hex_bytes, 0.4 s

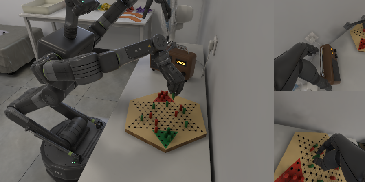R 161 529 746, 0 100 0, 70 0 -71, 0, tips 15 36 124, 16 57 125, 7 44 65, -10 41 57, -21 41 52. L 92 295 1054, 0 100 0, -96 0 29, 96, tips 15 12 123, 21 -106 124, 4 -106 125, -13 -107 122, -28 -104 102. Base. Camera 625, 0 57 82, 100 0 0

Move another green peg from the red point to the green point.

460B2B7FE8027F8983FFF8008008008008008008018077ED7F781A7EC80080080080D8007FE800800800000800800800800800800800800800800800800800800800800800800
